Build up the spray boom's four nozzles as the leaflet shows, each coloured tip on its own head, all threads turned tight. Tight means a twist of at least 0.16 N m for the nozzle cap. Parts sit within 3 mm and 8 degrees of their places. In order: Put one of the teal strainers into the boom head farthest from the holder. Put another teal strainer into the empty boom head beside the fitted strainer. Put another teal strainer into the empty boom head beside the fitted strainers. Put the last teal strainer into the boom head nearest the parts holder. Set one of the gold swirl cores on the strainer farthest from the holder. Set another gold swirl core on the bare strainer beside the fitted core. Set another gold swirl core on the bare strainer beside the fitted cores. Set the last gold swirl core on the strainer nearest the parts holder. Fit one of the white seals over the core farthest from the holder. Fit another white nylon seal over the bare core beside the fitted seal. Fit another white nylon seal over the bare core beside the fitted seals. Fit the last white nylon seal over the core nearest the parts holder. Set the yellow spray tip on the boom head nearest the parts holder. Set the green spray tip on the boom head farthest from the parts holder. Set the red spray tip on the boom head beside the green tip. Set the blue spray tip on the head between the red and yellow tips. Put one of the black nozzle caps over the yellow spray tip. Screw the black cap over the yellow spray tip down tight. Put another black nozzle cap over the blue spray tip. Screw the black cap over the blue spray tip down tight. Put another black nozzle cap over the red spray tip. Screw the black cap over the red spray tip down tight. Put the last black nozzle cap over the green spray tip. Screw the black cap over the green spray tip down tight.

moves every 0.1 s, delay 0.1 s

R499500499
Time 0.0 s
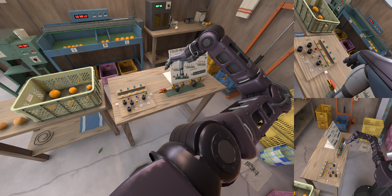C550 R532574358500600500431500572081t513490603i518589604m503590605r489590602l476588586e592560301 E456550

B502498496
B507491485
R499500501 B513482470
B519474456
B524467444
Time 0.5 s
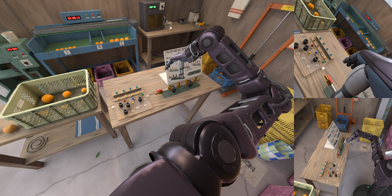C549 R533574358500600500431500572081t513490603i518589604m503590605r489590602l476588586e591561302 E456550

B528461435
B530457430
B531456428
B530457429
B528461434
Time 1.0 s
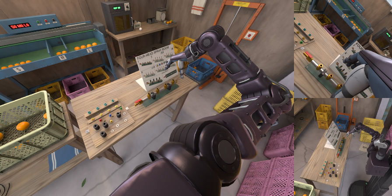C550 R533574358500600500431500572081t513490603i518589604m503590605r489590602l476588586e592560300 E456550

B524466443
B520472453
B514480466
B508489481
hold
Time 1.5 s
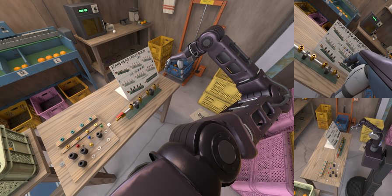C550 R532574357500600500431500572081t513490603i518589604m503590605r489590602l476588586e591560300 E456550

hold
hold
hold
hold
hold
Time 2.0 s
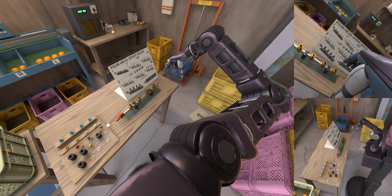C550 R533574358500600500431500572081t513490603i518589604m503590605r489590602l476588586e592560301 E456550

hold
hold
R499501499
R499508500e500508500
R499516500e500517500
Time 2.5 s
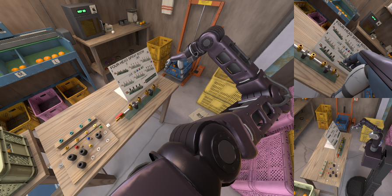C550 R533574358500600500431500572081t513490603i518589604m503590605r489590602l476588586e592560301 E456550

R499523500e500522499
R499525500e501521498
R498524499e501522498
R498520499e500521500
R499517500e500519501
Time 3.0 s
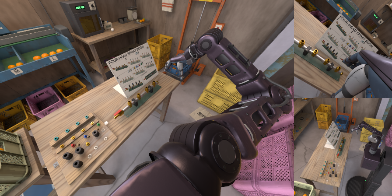C550 R532576358500600500431500572081t513490603i518589604m503590605r489590602l476588586e592561300 E456550

R499512500e499518502
hold
hold
hold
hold
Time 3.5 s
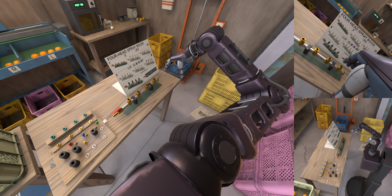C550 R533574358500600500431500572081t513490603i518589604m503590605r489590602l476588586e592561301 E456550

hold
E505500
E527502
E558503
E589505
E607506
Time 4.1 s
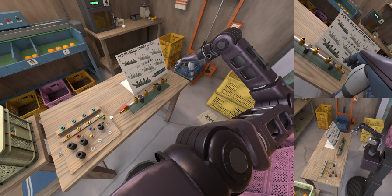C550 R556574349500600500446500584081t513490603i518589604m503590605r489590602l476588586e603561282 E468551

E605506
E582505
hold
hold
hold
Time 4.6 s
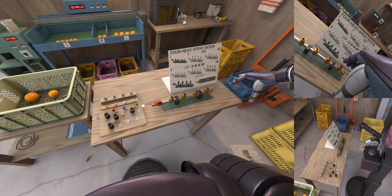C552 R596574319500600500482500598081t513490603i518589604m503590605r489590602l476588586e614561239 E490552

hold
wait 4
R497501501
R495502504500499501500
R492504507500497502500e501504505
R488506509500496503500e500508510
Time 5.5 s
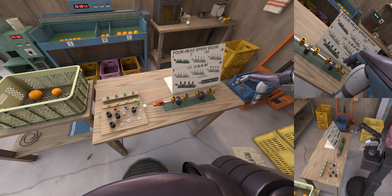C552 R597574318499600500483500599081t513490603i518589604m503590605r489590602l476588586e614560238 E491552

R485507512500496503500e500508512
R482507514501495503500e500504512
R478509516501494504500e500505514
R475508517501493504500e499506519
R474508518501492504500e498505522
